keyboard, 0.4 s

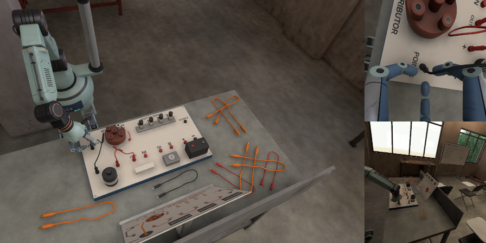R -319 975 594, 39 92 5, 20 -3 -98, 32, tips 0 -24 133, 21 12 133, -21 12 133. Base. Camera 1047, 8 79 61, 99 -10 0

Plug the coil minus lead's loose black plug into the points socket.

> d7 w2 k3 j19 x12 thumb 0 6 1 index -5 -3 1 middle 4 -2 1
